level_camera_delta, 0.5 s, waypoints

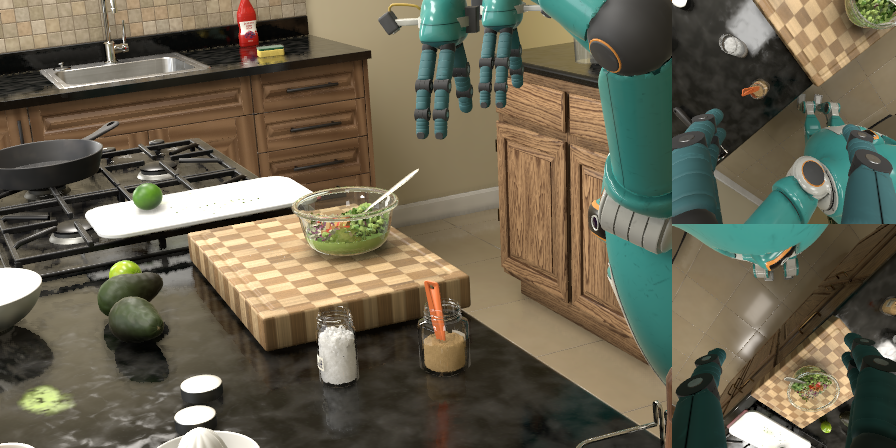R 229 308 1615, 0 100 0, -38 0 -92, 126, tips 0 -75 146, 12 74 147, -12 74 147. L 121 287 1361, 0 100 0, 38 0 92, 126, tips 0 75 145, 12 -74 147, -12 -74 147. Camera 599, -2 30 96, 100 8 0

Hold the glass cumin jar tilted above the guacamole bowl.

L516550488495454462500
